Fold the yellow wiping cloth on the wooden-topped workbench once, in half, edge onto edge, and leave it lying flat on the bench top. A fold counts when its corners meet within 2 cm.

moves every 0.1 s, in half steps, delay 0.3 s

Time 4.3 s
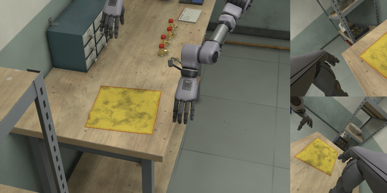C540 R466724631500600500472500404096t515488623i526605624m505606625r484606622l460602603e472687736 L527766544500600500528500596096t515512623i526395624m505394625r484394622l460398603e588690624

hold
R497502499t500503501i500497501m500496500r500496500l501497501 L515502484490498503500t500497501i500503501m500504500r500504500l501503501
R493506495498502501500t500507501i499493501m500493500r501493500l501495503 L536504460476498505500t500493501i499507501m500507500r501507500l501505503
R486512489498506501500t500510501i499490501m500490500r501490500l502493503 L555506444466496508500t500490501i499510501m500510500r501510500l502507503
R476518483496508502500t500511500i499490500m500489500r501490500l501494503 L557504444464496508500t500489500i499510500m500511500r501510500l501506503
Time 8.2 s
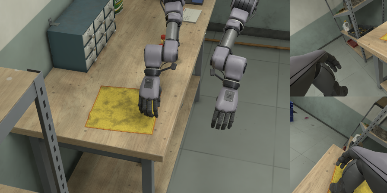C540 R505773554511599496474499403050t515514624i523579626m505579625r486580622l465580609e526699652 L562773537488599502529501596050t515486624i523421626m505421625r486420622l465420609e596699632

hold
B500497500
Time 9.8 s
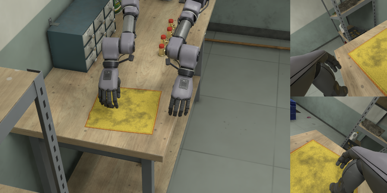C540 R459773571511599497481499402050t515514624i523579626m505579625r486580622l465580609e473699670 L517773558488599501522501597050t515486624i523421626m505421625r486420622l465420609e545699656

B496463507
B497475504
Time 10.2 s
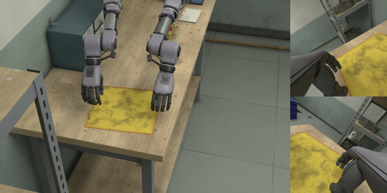C540 R443773576512599497484499401050t515514624i523579626m505579625r486580622l465580609e455699676 L502773565488599501520501598050t515486624i523421626m505421625r486420622l465420609e527699663

hold
hold
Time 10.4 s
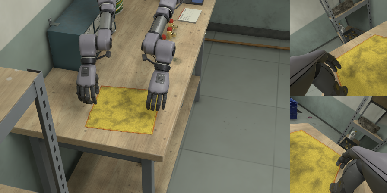C540 R440773577512599497484499401050t515514624i523579626m505579625r486580622l465580609e452699677 L499773566488599501519501598050t515486624i523421626m505421625r486420622l465420609e524699664

hold
hold
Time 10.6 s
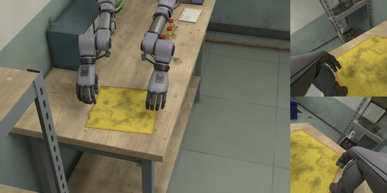C540 R441773576512599497484499401050t515514624i523579626m505579625r486580622l465580609e452699677 L500773566488599501519501598050t515486624i523421626m505421625r486420622l465420609e524699664

hold
hold
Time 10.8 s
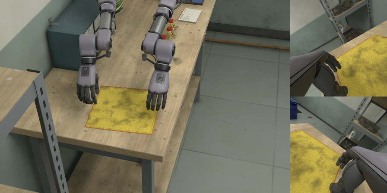C540 R441773576512599497484499401050t515514624i523579626m505579625r486580622l465580609e452699677 L500773566488599501519501598050t515486624i523421626m505421625r486420622l465420609e524699664

R500508500e500508500 L500510500e500510500
R500522500e500522500 L500522500e500522500
R500528500e500528500 L501528502e500530500
R500520500e500522500 L500520500e500522500
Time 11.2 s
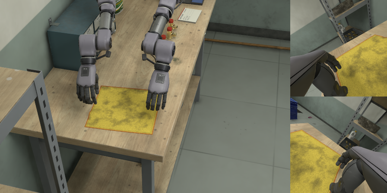C540 R441773576512599497484499401050t515514624i523579626m505579625r486580622l465580609e452699677 L500773566488599501519501598050t515486624i523421626m505421625r486420622l465420609e524699664

R500508500
hold
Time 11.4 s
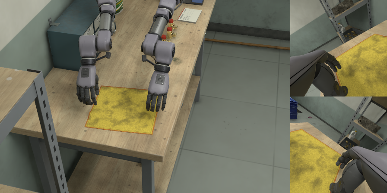C540 R441776576512599497484499401050t515514624i523579626m505579625r486580622l465580609e452702676 L500776566488599501519501598050t515486624i523421626m505421625r486420622l465420609e524702664

hold
hold
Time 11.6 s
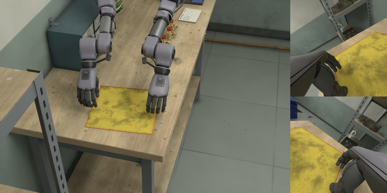C540 R441777576512599497484499401050t515514624i523579626m505579625r486580622l465580609e452704677 L500778566488599501519501598050t515486624i523421626m505421625r486420622l465420609e524704664

hold
R502504499 L502504499
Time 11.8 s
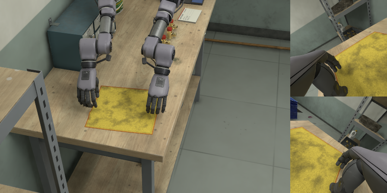C540 R441777576512599497484499401050t515514624i523579626m505579625r486580622l465580609e452703677 L500777566488599501519501598050t515486624i523421626m505421625r486420622l465420609e524703664

R504514498 L504516500
R506522499 L504522500
R504524500 L503524501
